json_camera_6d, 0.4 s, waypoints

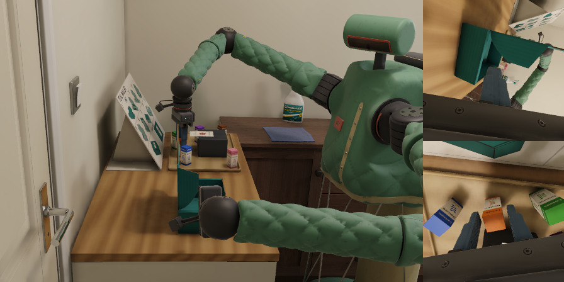R -113 1 1725, -4 94 33, -38 -32 86, 42. L -21 160 1115, -19 4 98, -3 -100 3, 0. Camera 647, 4 -94 -33
{"right": {"position": [-0.113, 0.001, 1.725], "rotation": [-0.922, 0.089, -0.376, -0.384, -0.324, 0.865], "gripper": 0.042}, "left": {"position": [-0.021, 0.160, 1.115], "rotation": [-0.981, 0.027, -0.190, -0.033, -0.999, 0.030], "gripper": 0.000}}

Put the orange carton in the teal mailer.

{"right": {"position": [-0.113, 0.000, 1.726], "rotation": [-0.922, 0.089, -0.376, -0.384, -0.324, 0.865], "gripper": 0.027}, "left": {"position": [-0.020, 0.159, 1.116], "rotation": [-0.981, 0.028, -0.190, -0.034, -0.999, 0.030], "gripper": 0.000}}
